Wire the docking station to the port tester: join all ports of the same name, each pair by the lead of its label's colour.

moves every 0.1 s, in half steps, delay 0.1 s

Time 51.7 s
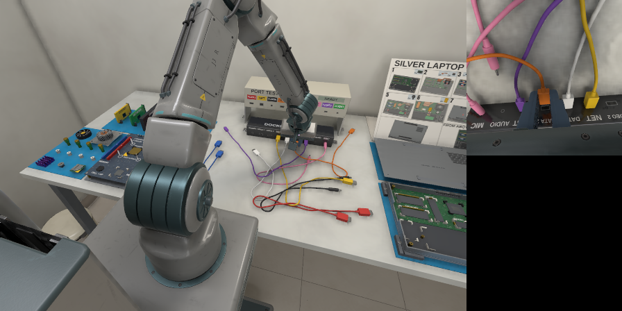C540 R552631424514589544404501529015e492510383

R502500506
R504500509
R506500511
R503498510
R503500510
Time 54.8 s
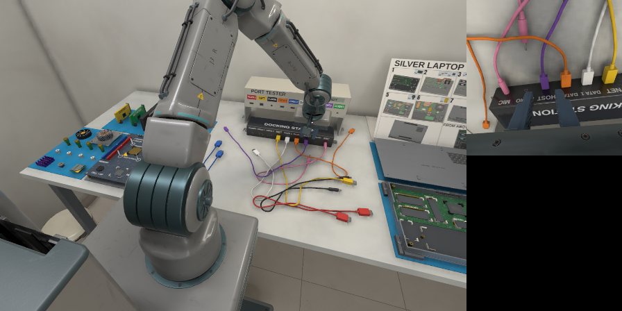C540 R565623423513593533406501535030e492510383

R605510450468522517500e558582534
R581518461478516511500
R554524475488508504500
R526518488496504501500
hold
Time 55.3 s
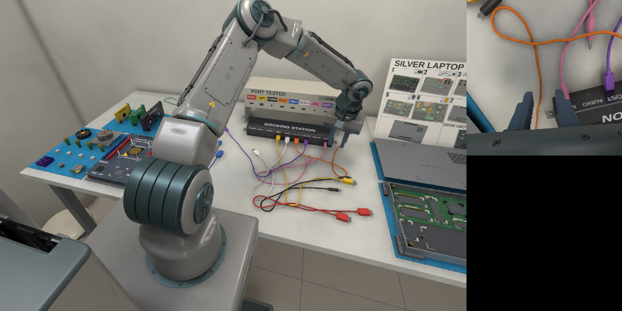C540 R585626413507599512412500547030e505527390

hold
hold
hold
R502516499500498500484
R502530499
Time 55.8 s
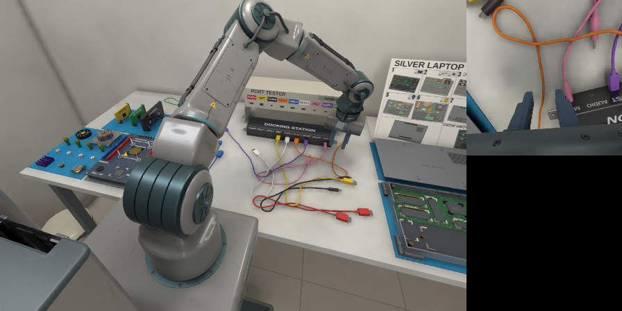C540 R586627413507599512412500548029e506528390

R503538498
R500534500
R500526500
R500518500
hold
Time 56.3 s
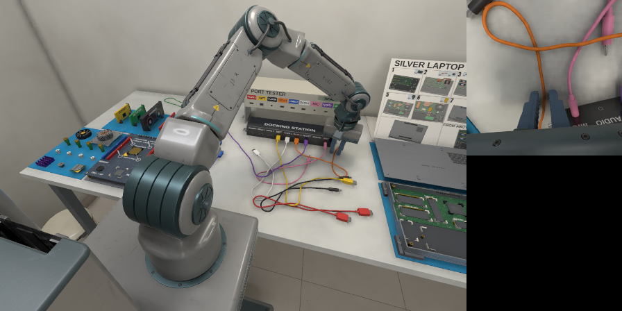C540 R586634413507599512412500547014e508532391

hold
R499502498500500500486
hold
hold
hold
hold
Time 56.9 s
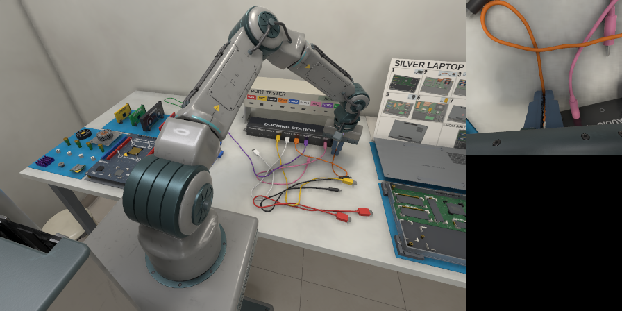C540 R586635413507599512412500547003e508532391

hold
R499472498500504500500e490488500
R495438494500508500500e478468494
R480414473500514500500e459440486
R459416449500520500500e447426480
R441440422500526500500e439422476
R428468404498530501500e439430473
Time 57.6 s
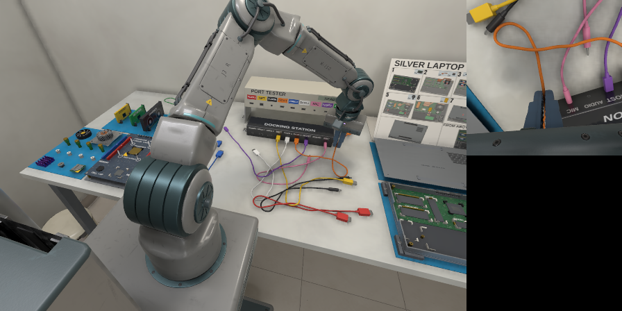C540 R582621408508599512417500555003e501521389

R420490395498534501500e443438471
R420498395498534501500e449444469
R420506395498532501500e457450467
R424516399498530501500e469458469
R435540414498526501500e491480482
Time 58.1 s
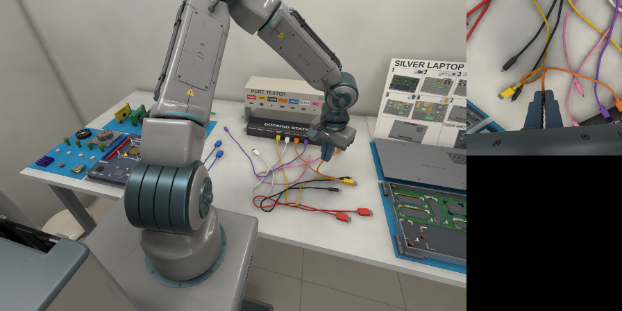C540 R563618383511599509435500576003e488505381

R452560436498520501500e516502498
R475566464498512501500e528518511
R491556484500508500500e529524515
R498538497
R500520500
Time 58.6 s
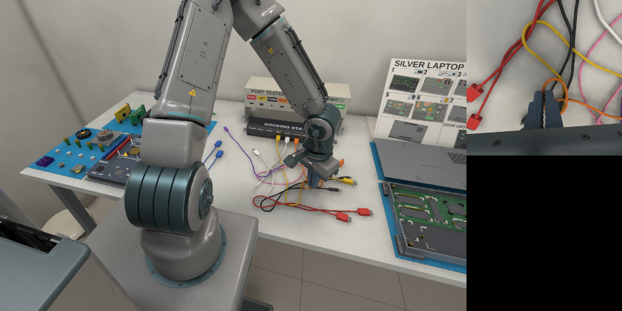C540 R553629369512599507447500585003e490506380

R501508502
hold
hold
hold
R500500500500500500511
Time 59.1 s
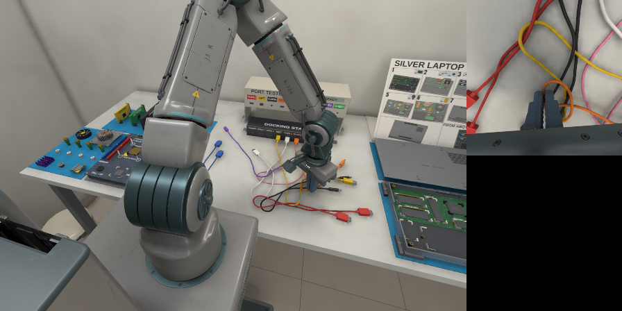C540 R553633369512599507448500585003e492507381

R501500502
R501498502
R501494502
R500484500
R500470500
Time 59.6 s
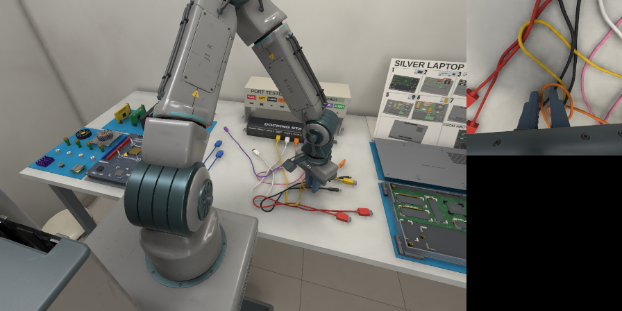C540 R553632369512599507448500585014e492507381

R495440506
R487418520500500500510e435460477
R463420553500504500500e406470488
R441442587498510501500e388492504
R424470612498518501500e384514520
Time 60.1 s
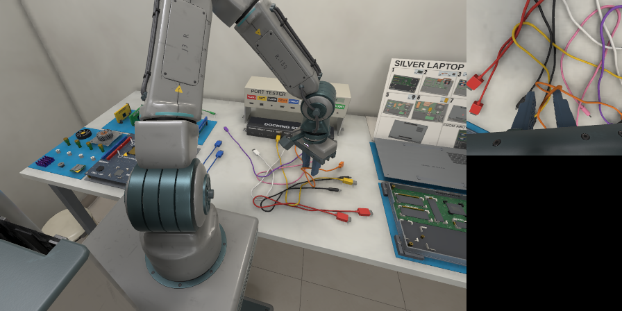C540 R548617376512599507450500586024e479500376

R419488619500524503500e389534529
R416498621500528503500
R415500619498532504500
R415500619499534506500
R416498618501536504500e422556523
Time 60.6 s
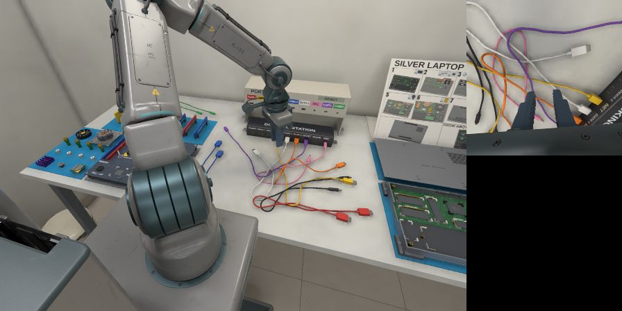C540 R528614406511599503471501596024e452507382

R416496618501538504500e431558522
R415492619501540504500e442558519
R414492618502540506500e456554518
R415492617502540506500e467552520
R416492618502542506500e480552523
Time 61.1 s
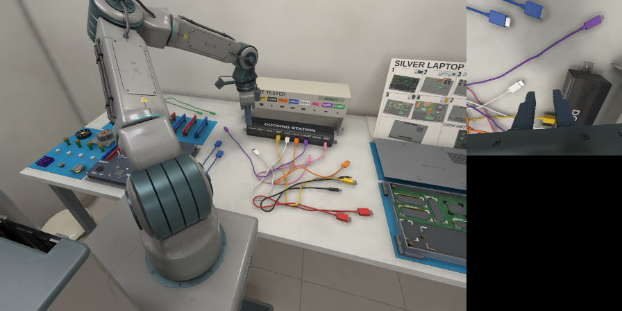C540 R506612435508600499504500600024e435522388

R415496620502540506500e491554524
R415500620502540506500e500556527
R412504616502538506500e509556528
R409508612504536505500e513556530
R402512606504534505500e517558530
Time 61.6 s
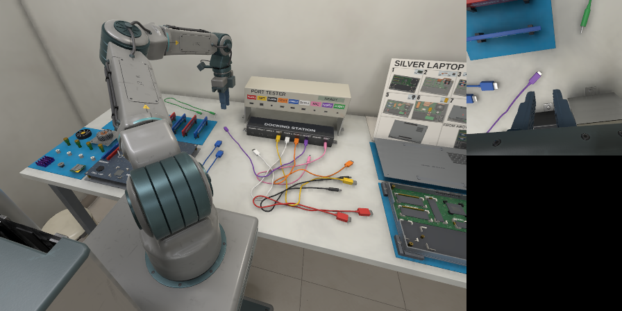C540 R484611465504600498537501593024e433536394

R395512600504530505500e522560529
R392516592504528505500
R399532582504522505500
R412548569502516503500
R444562545502510503500
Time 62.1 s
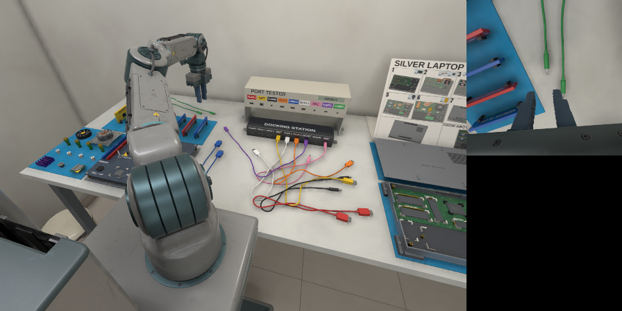C540 R460616486501600499556500583024e439552401

R476562521
R496542508
hold
hold
hold
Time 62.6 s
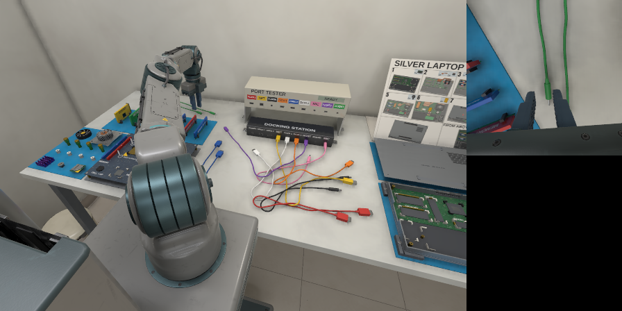C540 R452627492500600500560500580024e446562405

hold
hold
R505514504500498500500
R506530505
R506540505
R502536503
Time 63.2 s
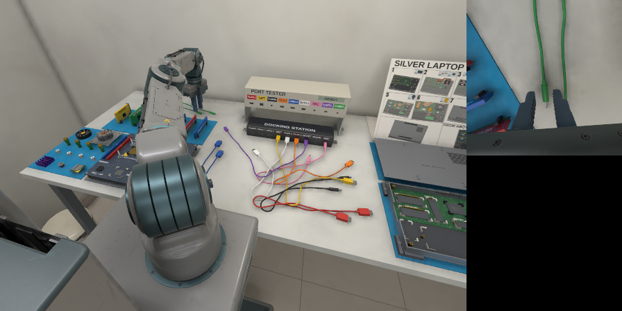C540 R453630493500600500559500581024e447564405

R500524500
R502518499
R500510500
hold
hold
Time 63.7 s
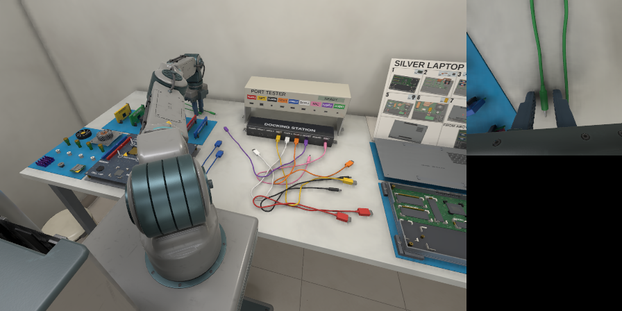C540 R454635493500600500559500581024e449568406

R500506500500500500476
hold
hold
hold
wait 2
R517478502
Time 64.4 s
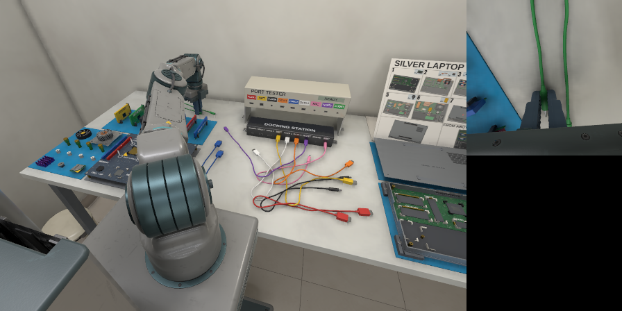C540 R453635493500600500559500581009e448568406

R534448505
R552416503
R559404495e517448500
R564400489e509446496
R565402483
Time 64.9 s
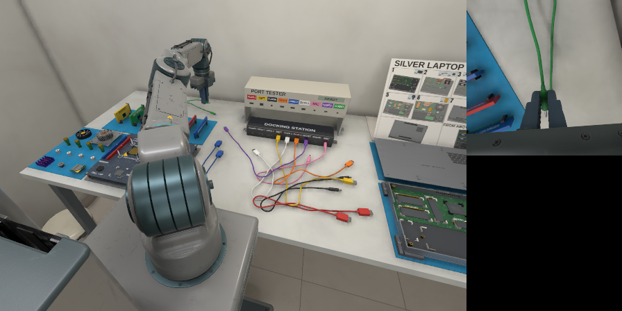C540 R464619493500600500559500581009e452560406

R566404481
R567406479
R566406478
R566406475
R566406475
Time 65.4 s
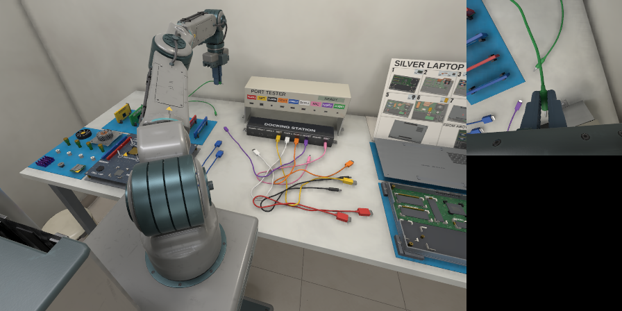C540 R480595488500600500559500581009e456545404

R568408474
R568410474
R570412470500498500500
R575420463500494500500e540466487
R581432454500488500500
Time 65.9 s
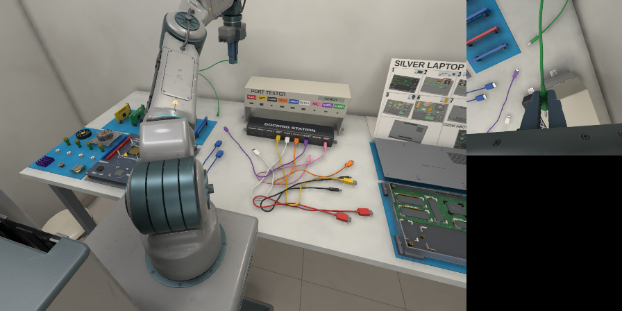C540 R498572481500600500559500581009e466534401

R585452446500480500500
R587472436500472500500
R583492424499466498500
R573508415499464498500e469460476
R555520403499462498500e454460472
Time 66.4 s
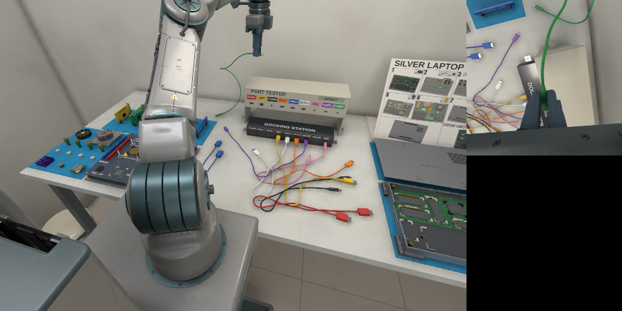C540 R519564465500600500540500592009e469523396

R542528396499460498500e450456467
R525534391499460498500e448452461
R517538390499460498500e454452459
R512540390499462498500e460454457
R512540390499464498500e472456456
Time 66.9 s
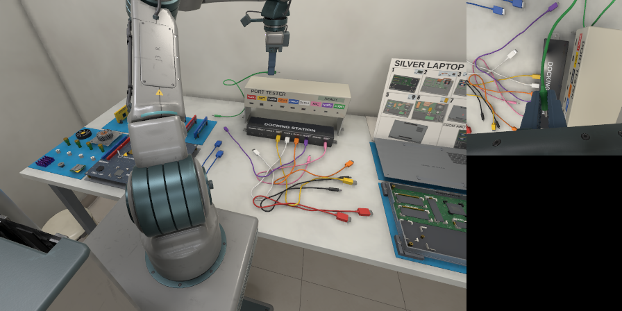C540 R527572438500600500506500600009e457512387

R512540390499466498500e480458457
R511538392499470498500e489460458
R509534403499478498500e493466465
R508528421500488500500
R505518454498494501500
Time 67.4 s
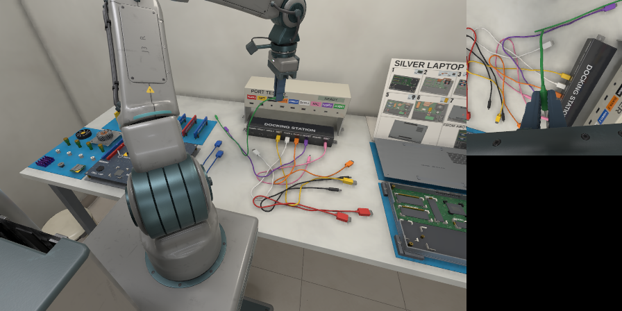C540 R529581414500600500483500598009e453501376

hold
hold
hold
hold
hold
